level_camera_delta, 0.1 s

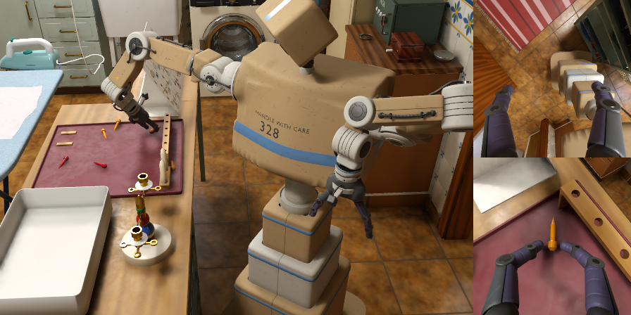R -357 1060 1692, 28 85 45, 85 0 -53, 27, tips 0 -22 146, 0 21 146. L 245 853 913, 0 100 0, -85 0 53, 126, tips 0 75 146, 0 -74 147. Base. Camera 1894, -1 58 81, 100 1 0

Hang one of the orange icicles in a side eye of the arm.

R502512503500500500501t500500500i500500500 L500500500
